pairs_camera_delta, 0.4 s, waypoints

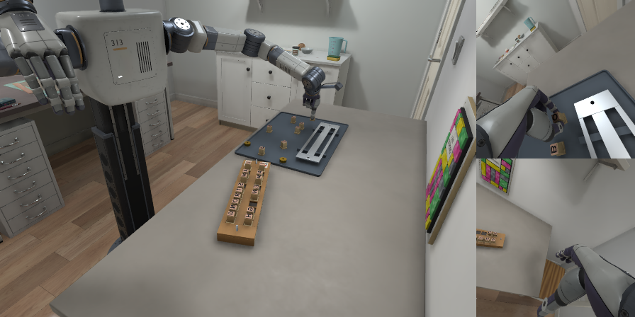R -312 -110 528, -1 86 50, 73 35 -59, 96, tips 15 -12 123, 21 106 124, 4 106 125, -13 107 122, -28 104 102. L 342 -197 1362, -1 86 51, -29 48 -83, 5, tips 15 -32 124, 16 -60 125, 6 -44 64, -10 -41 57, -22 -41 52. Base. Camera 1434, 1 -86 -50

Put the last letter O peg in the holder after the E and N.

R: position x=+0 y=+0 z=+0 | L: position x=+0 y=-12 z=-9 grip=-5 thumb thumb_x=+2 thumb_y=-15 thumb_z=-5 index index_x=+3 index_y=+17 index_z=-6 middle middle_x=+0 middle_y=-1 middle_z=-2 ring ring_x=+0 ring_y=+0 ring_z=+0 little little_x=+0 little_y=+0 little_z=-1 | base forward=+0 left=+0 turn_left=+0.0
